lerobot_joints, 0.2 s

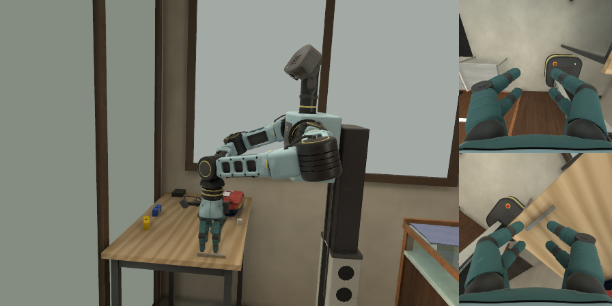R joints 70 19 -98 97 68 -79 125, 392 -11 936, 0 0 -100, 72 -69 0, 34, tips 18 -25 131, 19 25 131, -19 25 131, -19 -25 131. L joints 104 90 -118 126 -99 78 -54, 358 358 1032, 1 0 -100, 0 -100 0, 45, tips 18 30 131, 19 -31 131, -19 -31 131, -19 31 131. Torso joints 837. Base. Camera 261 1316 1450, 5 -99 -16, -100 -6 4
{"right_j1.pos": 69.6, "right_j2.pos": 19.3, "right_j3.pos": -97.9, "right_j4.pos": 97.2, "right_j5.pos": 68.4, "right_j6.pos": -78.5, "right_j7.pos": 125.4, "right_grip.pos": 31, "right_thumb_x.pos": 18.4, "right_thumb_y.pos": -25.3, "right_thumb_z.pos": 130.9, "right_index_x.pos": 18.6, "right_index_y.pos": 25.3, "right_index_z.pos": 131.2, "right_middle_x.pos": -18.6, "right_middle_y.pos": 25.0, "right_middle_z.pos": 130.8, "right_ring_x.pos": -18.6, "right_ring_y.pos": -25.1, "right_ring_z.pos": 131.2, "left_j1.pos": 104.0, "left_j2.pos": 90.0, "left_j3.pos": -118.2, "left_j4.pos": 125.5, "left_j5.pos": -98.7, "left_j6.pos": 78.1, "left_j7.pos": -53.6, "left_grip.pos": 40, "left_thumb_x.pos": 18.2, "left_thumb_y.pos": 30.4, "left_thumb_z.pos": 131.1, "left_index_x.pos": 18.6, "left_index_y.pos": -30.6, "left_index_z.pos": 131.1, "left_middle_x.pos": -18.6, "left_middle_y.pos": -31.0, "left_middle_z.pos": 131.0, "left_ring_x.pos": -18.6, "left_ring_y.pos": 30.8, "left_ring_z.pos": 131.1, "t1.pos": 836.5, "forward.pos": 0.0, "left.pos": 0.0, "turn_left.pos": 0.0}

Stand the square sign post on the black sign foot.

{"right_j1.pos": 67.0, "right_j2.pos": 19.5, "right_j3.pos": -97.1, "right_j4.pos": 94.2, "right_j5.pos": 66.6, "right_j6.pos": -77.6, "right_j7.pos": 135.1, "right_grip.pos": 31, "right_thumb_x.pos": 18.4, "right_thumb_y.pos": -25.1, "right_thumb_z.pos": 130.8, "right_index_x.pos": 18.6, "right_index_y.pos": 25.6, "right_index_z.pos": 131.2, "right_middle_x.pos": -18.6, "right_middle_y.pos": 25.2, "right_middle_z.pos": 131.0, "right_ring_x.pos": -18.6, "right_ring_y.pos": -25.1, "right_ring_z.pos": 131.2, "left_j1.pos": 104.0, "left_j2.pos": 90.0, "left_j3.pos": -118.2, "left_j4.pos": 125.5, "left_j5.pos": -98.7, "left_j6.pos": 78.1, "left_j7.pos": -53.7, "left_grip.pos": 40, "left_thumb_x.pos": 18.2, "left_thumb_y.pos": 30.2, "left_thumb_z.pos": 131.1, "left_index_x.pos": 18.6, "left_index_y.pos": -30.5, "left_index_z.pos": 131.0, "left_middle_x.pos": -18.6, "left_middle_y.pos": -31.1, "left_middle_z.pos": 131.3, "left_ring_x.pos": -18.6, "left_ring_y.pos": 31.1, "left_ring_z.pos": 131.0, "t1.pos": 836.5, "forward.pos": 0.0, "left.pos": -0.2, "turn_left.pos": 0.0}
